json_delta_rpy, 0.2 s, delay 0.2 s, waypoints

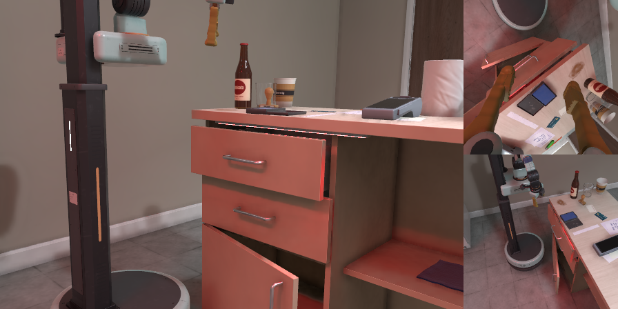R 111 -290 988, 20 34 -92, 68 63 37, 72. Camera -666 -1103 859, 72 68 -16, 69 -72 1

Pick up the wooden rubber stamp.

{"arm": {"position": {"x": 53.4, "y": 18.2, "z": -19.7}, "rotation": {"roll": 8.8, "pitch": 1.2, "yaw": -15.8}}}
